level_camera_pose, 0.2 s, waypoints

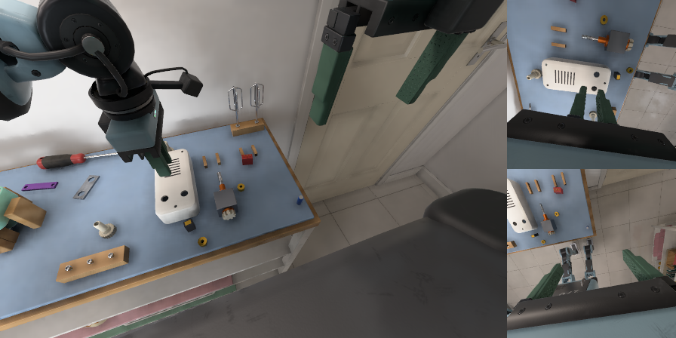R 127 124 194, 0 100 0, 95 0 33, 110. L -164 277 229, 0 100 0, 23 0 -97, 19. Base. Head -19 52. Camera 422, 0 79 62, 100 0 0
R532531299500600500595500533110 L459569307500600500523500403019 B500500500 E500500

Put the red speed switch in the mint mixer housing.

B498473497
